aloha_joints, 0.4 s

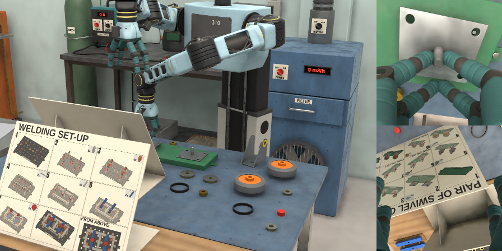R joints 101 -19 -62 24 -108 109 133, 549 54 1184, 0 0 -100, 0 100 0, 112, tips 19 -66 131, 19 66 131, -19 66 131, -19 -66 131. L joints 82 -9 -115 83 -96 66 35, 340 -109 859, 0 0 -100, 51 -86 0, 6, tips 19 10 131, 19 -12 131, -19 -6 130, -19 5 130. Torso joints 769. Base. Camera 1463 1202 1495, -68 -66 -33, -70 71 1
[1.423, -0.154, -1.999, 1.448, -1.680, 1.157, 0.616, 0.06, 0.019, 0.010, 0.131, 0.019, -0.012, 0.131, -0.019, -0.006, 0.130, -0.019, 0.005, 0.130, 1.757, -0.336, -1.089, 0.419, -1.890, 1.900, 2.315, 1.00, 0.019, -0.066, 0.131, 0.019, 0.066, 0.131, -0.019, 0.066, 0.131, -0.019, -0.066, 0.131, 0.769, 0.000, 0.000, 0.000]

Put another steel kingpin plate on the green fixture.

[1.399, -0.166, -2.015, 1.419, -1.689, 1.146, 0.612, 0.00, 0.019, 0.000, 0.126, 0.019, 0.005, 0.123, -0.019, 0.007, 0.123, -0.019, -0.008, 0.123, 1.756, -0.336, -1.089, 0.421, -1.890, 1.900, 2.317, 1.00, 0.019, -0.066, 0.131, 0.019, 0.066, 0.131, -0.019, 0.066, 0.131, -0.019, -0.066, 0.131, 0.769, 0.000, 0.000, 0.000]
